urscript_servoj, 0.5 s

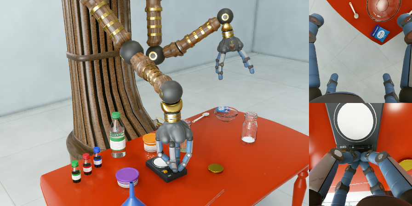R joints -47 34 73 75 -31 -80 -60, 718 -201 44, 13 -1 -99, 76 64 9, 4, tips 0 -11 176, 9 3 177, -4 12 180, -13 -2 180. L joints 104 -9 -70 130 -8 -113 51, 469 451 232, 20 11 -97, 1 -99 -11, 195, tips 0 110 179, 110 0 179, 0 -110 179, -110 0 179. Torso joints 216. Camera 1439 -895 689, -72 59 -37, 64 77 -2
servoj([-0.8229, 0.5969, 1.2664, 1.3133, -0.5340, -1.3975, -1.0502]) # right
rq_move(250) # right
set_thumb([0.000, -0.011, 0.176]) # right
set_index([0.009, 0.003, 0.177]) # right
set_middle([-0.004, 0.012, 0.180]) # right
set_ring([-0.013, -0.002, 0.180]) # right
servoj([1.8127, -0.1621, -1.2242, 2.2605, -0.1372, -1.9693, 0.8948]) # left
rq_move(0) # left
set_thumb([0.000, 0.110, 0.179]) # left
set_index([0.110, 0.000, 0.179]) # left
set_middle([0.000, -0.110, 0.179]) # left
set_ring([-0.110, 0.000, 0.179]) # left
set_torso([0.216])

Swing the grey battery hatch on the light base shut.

servoj([-0.8091, 0.5870, 1.2638, 1.2703, -0.5271, -1.3642, -1.0404]) # right
rq_move(255) # right
set_thumb([0.000, 0.029, 0.143]) # right
set_index([-0.043, 0.000, 0.122]) # right
set_middle([-0.001, -0.045, 0.120]) # right
set_ring([0.044, 0.001, 0.121]) # right
servoj([1.8147, -0.1562, -1.2325, 2.2566, -0.1351, -1.9705, 0.9032]) # left
